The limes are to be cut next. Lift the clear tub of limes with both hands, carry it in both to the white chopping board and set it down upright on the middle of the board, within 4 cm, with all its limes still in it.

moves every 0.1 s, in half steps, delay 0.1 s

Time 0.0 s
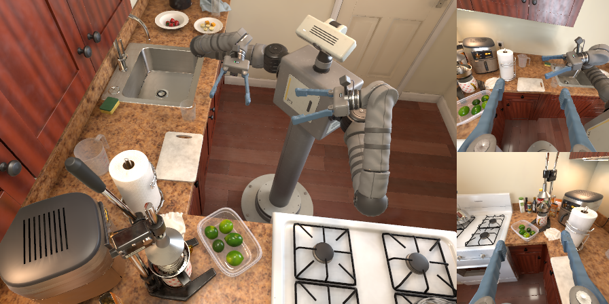C554 R510703462484538409402486511124e475723576 L563683437409537520522501598124e625721368

hold
R500504494501502499500 L498504493501498499500
R497508486504506496493 L494510480503496494493
R497518469507510490500 L488522458505492489500
R492526451510516484486 L482536432508488486491
R490538435512518481500 L477550408510484481500
R489546422514520480489 L473560393511482480490
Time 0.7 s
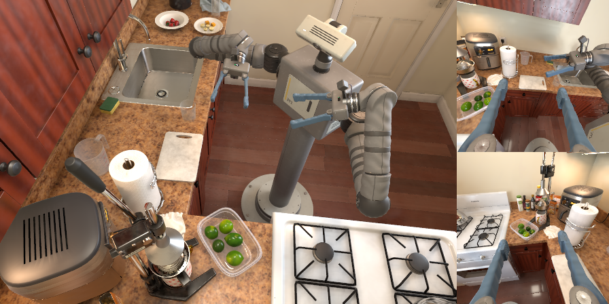C554 R509706457481543412402491516109e473721567 L561687430411541517518497598108e631726367

R487552415515522479500 L471568383511480477500e564556503
R487554413515522479489 L471572380512480479489
R487556413515522479500 L471574380511480477500
R489558414514522480488 L471576380511480477488
R490560415514522480500 L473578382511480477500
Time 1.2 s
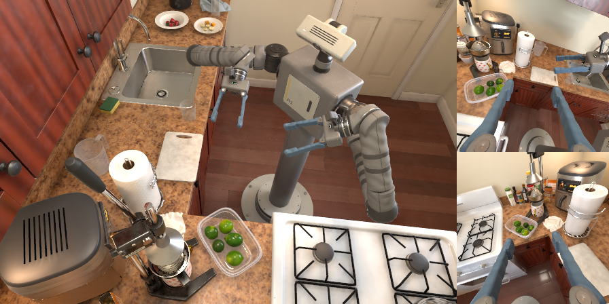C554 R506715442477554419404502529087e473719550 L556699409416552511505488599087e641735368

R490562415514522480489 L473580382512480479489
R490562415512522479500e517498416 L473580382511480480500
R490564418512522479489e519490423 L473582384510480479489
R489564420514522480500e520482430 L473584384510480479500
R490566421515522479492e523480430 L473586387511480477492
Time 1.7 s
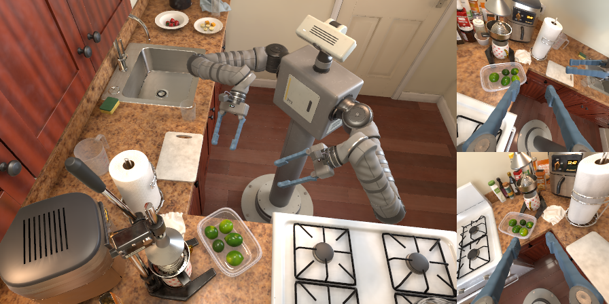C554 R504729423474566430412514546053e476717530 L549717383425566505489480597053e650739369

R490566421515522479500e526492427 L473588387511480477500
R490568424512522479494e529506425 L473590390510480479493
R490572427512522479500e530508429 L473590393510480479500
R490574427512522479497e533504432 L473594396510480479500
R490578429514522480500 L473596399510480479500
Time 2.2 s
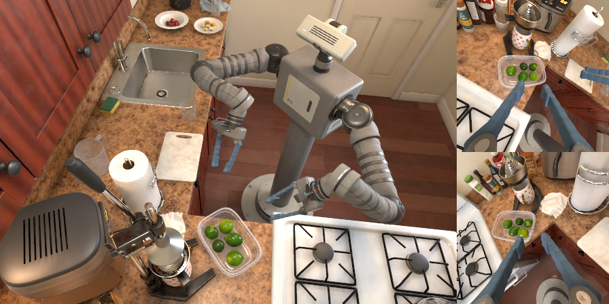C554 R502743407475577441423521560036e482717515 L543735360436576501472475593038e647741369

R490578432514522480500 L473600401510480479500
R491582438512520479500 L473602407510480479500
R492584442512520479500 L472606414511480480497e443514501
R494582452512520479500 L473604430511482480500
R495578462512520481500 L476598444510482481500
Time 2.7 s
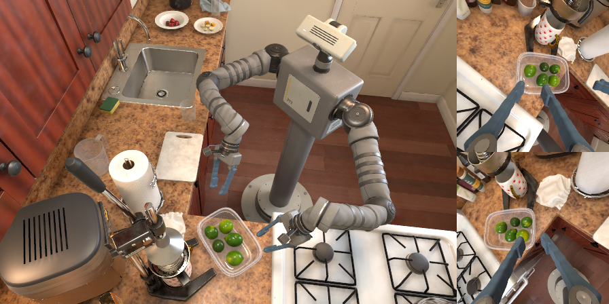C554 R499759394479586453437525573036e489722501 L538756341448585500457473586038e637743369

R497564475510516484500 L480582464507486484500
R497548486507512490500 L484562479504490487500
R497530492504508493500 L490540490503494491500
hold
hold
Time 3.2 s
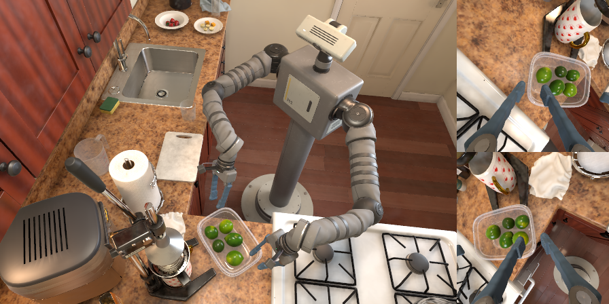C554 R499770389483590460446526580036e494726496 L535770335457590501448474581035e631744370

hold
hold
R497514492500500500492 L493514499500498500493
R491530483 L487530496
R490548473500498500500 L479550496500498500500
R487560468 L472560495499498501500
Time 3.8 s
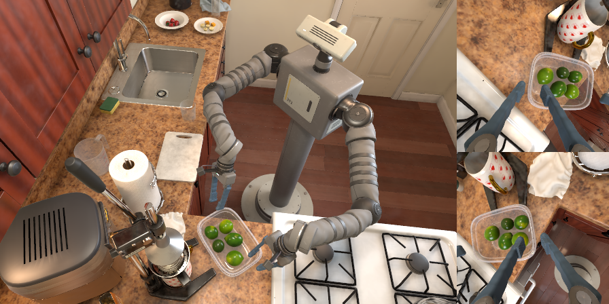C554 R498773388484590460447526581031e494727495 L534772334457590501447474580035e630745370

R488562469 L469564498
R488562472 L472560498
R491548478 L477548500
R494536483 L483534500e483522509
L492520500
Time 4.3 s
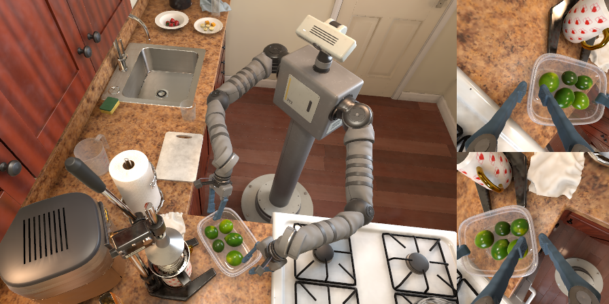C554 R496785382484590460446526580028e499734491 L528785334457590500446474580028e626751372

hold
hold
R499502501500500500478 L500500500500500500478
hold
hold
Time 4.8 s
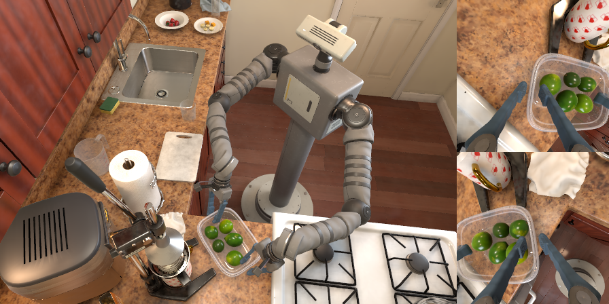C554 R495787381484590460446526580028e500735490 L527787334456590500446474580028e626753373

R500500500
hold
hold
R501496499 L499496501500500500497
R501486499500500500497 L499488501
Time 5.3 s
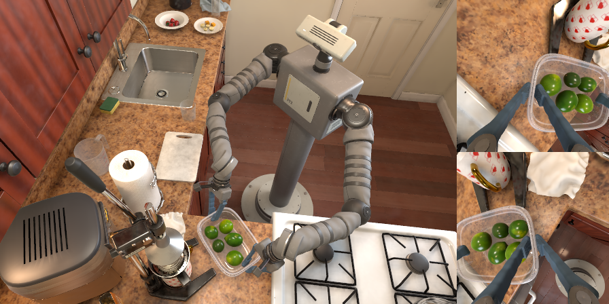C554 R495787381484590460446526580007e500735490 L527787334456590500446474580007e625753373

R501472499 L499474501
R501450499 L500450500499500499500
R503432500 L500432500
R501430499 L500428500
R501438501 L499438501
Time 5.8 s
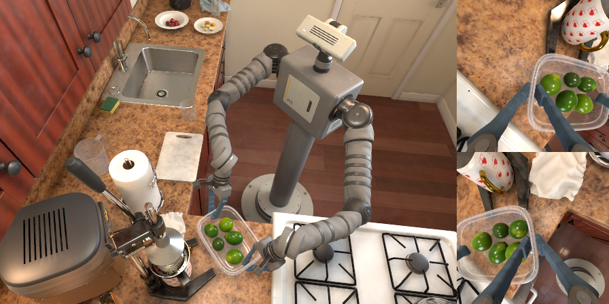C554 R495780381484590459447527580006e499730490 L527779334456590500446474580007e625748371

R500460500 L499460501
hold
L500492500
R503496500
hold
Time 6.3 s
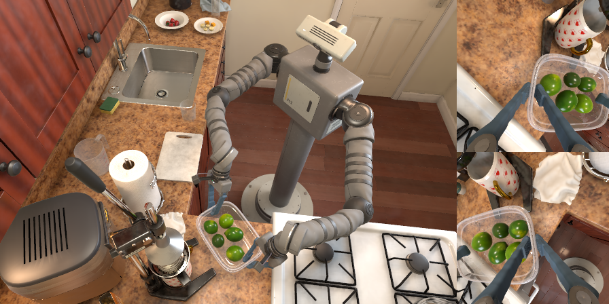C554 R495774381485590459447527580006e499727490 L527773334457590500446474580007e624745371

hold
R499496513 L496498513
R492494528 L491496530
R483490558501500501500 L478492557
R473490582501502501500e440506570 L467490580497504500500e496502501
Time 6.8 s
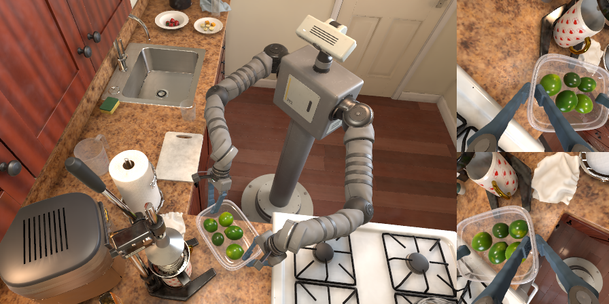C554 R494773385484590459447527580006e496727494 L526773337456590500446473580007e624746371

R465490608501506501500 L452490601499508499500
R459490622501510501500 L442490614499510499500
R455490632501512501500 L434490620499514499500
R455492635503514500500 L427492621499516499500
R454494637503518500500 L423494620499520499500
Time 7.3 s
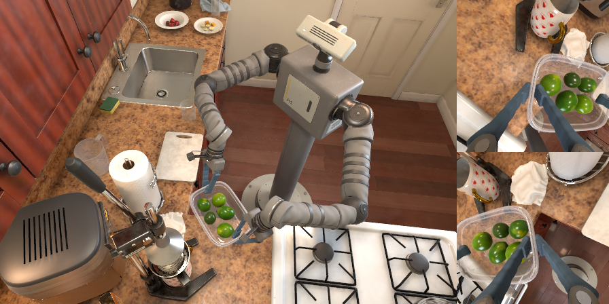C554 R486771409481590460452527583006e482728515 L515771359456590503451474583007e618746372

R454494637503520500500 L418494619500522500500
R454496637503522500500 L414496617500524500500
R453496635503522500500 L411496617500524500500e417484525
R454498634503524500500 L408498617499524499500e411484531
R453498632503524500500 L408498617499524499500
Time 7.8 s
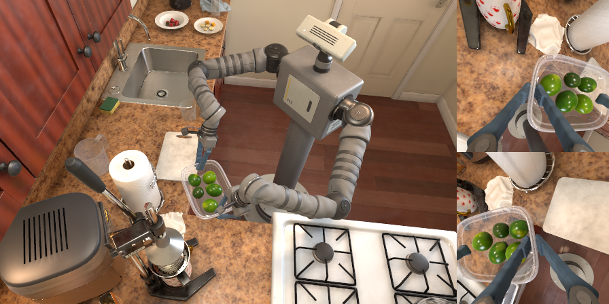C554 R478770433476590463464527589006e475728535 L500771380457590509463473589007e606746376

R454500631504524501500 L407498616497524500500
R450502630504522501500 L406500617499524501500
R448502628503522500500 L406500617499524501500
R448504628503520500500 L407502619499522501500
R445506625503518500500 L408504617497520500500
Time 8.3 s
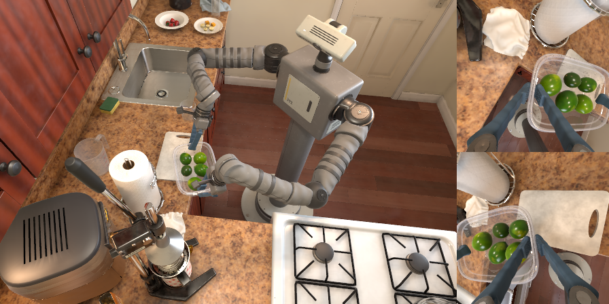C554 R468771462470590468480527594006e473728564 L479771406460590517479473594007e583742387

R445508622503516500500 L411508617497518500500
R442512617503514500500 L416512613497514500500
R442518611504512501500 L421516607499512501500
R448528597503508503500 L432528596
R453538583 L443538582
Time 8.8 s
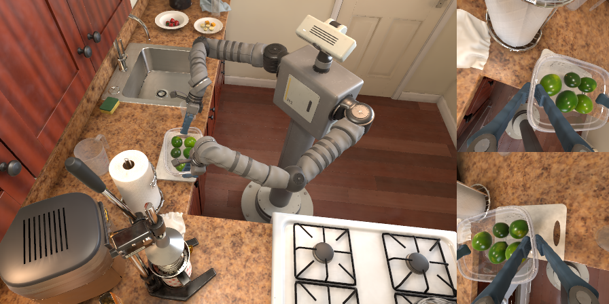C554 R458773483468590471489527596006e477729583 L464773426462590520488474596007e569740399

R466550559 L460550559
R478554537503502500500 L477554536497502500500
R489548517 L489548517
R496534507 L496534507
R499520501 L499520501
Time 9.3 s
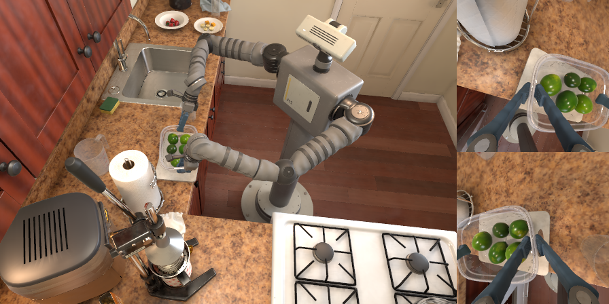C554 R452783493467590471490527596006e482731595 L458783436462590521490474596007e563743409

hold
hold
hold
R499500499503500503523 L500502500500500500523
hold
hold
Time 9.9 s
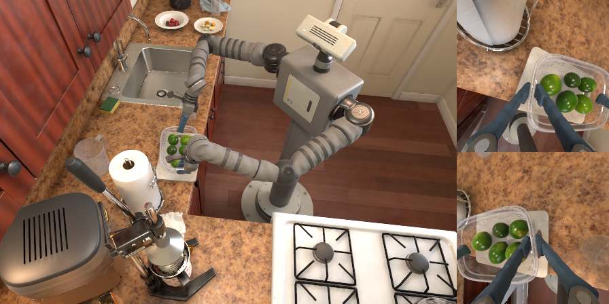C554 R452784493467590471490527596006e482732595 L458784436462590521490473596007e563744409

L500502500497500500500
R500502500503500500500
L501500496
hold
hold
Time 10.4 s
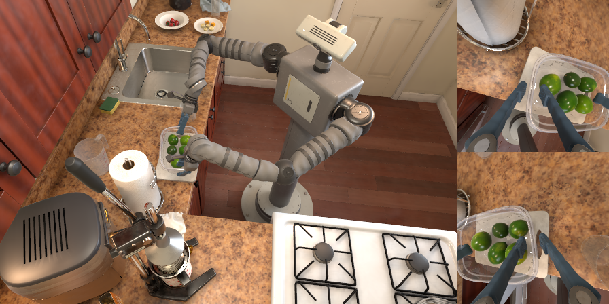C554 R452784493467590472490526596029e482732594 L458784437461590520490474596030e563744409

R503490503 L504492496
R509474508 L511476494
R521446518500500500509 L525448488500500500509
R537418531 L545418485
R554400542500500500540 L565398482500500500540
R569394550 L582392482
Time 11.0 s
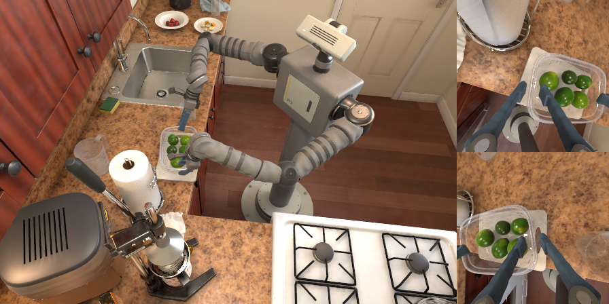C554 R455778496467590472490526596029e483729596 L461778435461590520490475596030e565741405

R570408551 L583406483
R560430544 L573428488
R543456530 L552454492
R524478518
R510492507
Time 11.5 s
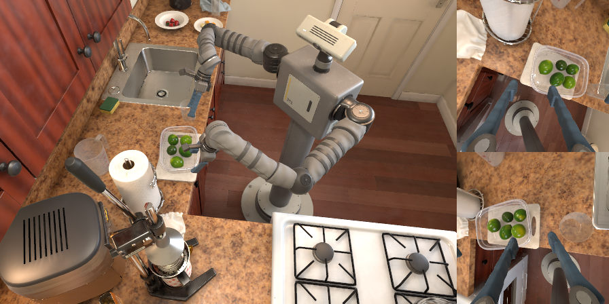C554 R467760504466590472490526596069e487723604 L476760432461590519490475596070e574734394

L503498500
hold
hold
R500500500
hold
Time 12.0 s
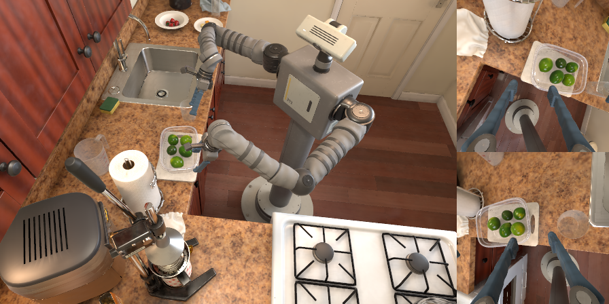C554 R469759505467590472490526596069e487722604 L477759432461590520490475596070e574734393

hold
hold
hold
hold
hold
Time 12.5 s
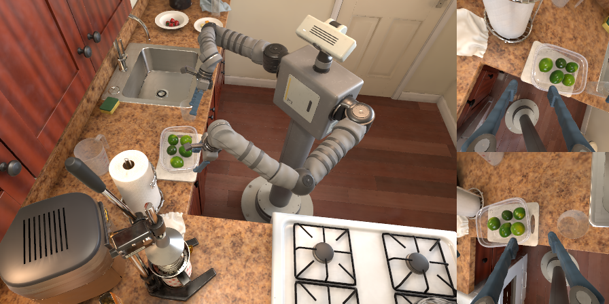C554 R469759505467590472490526596069e487722604 L477759432461590520490475596070e574734393

done
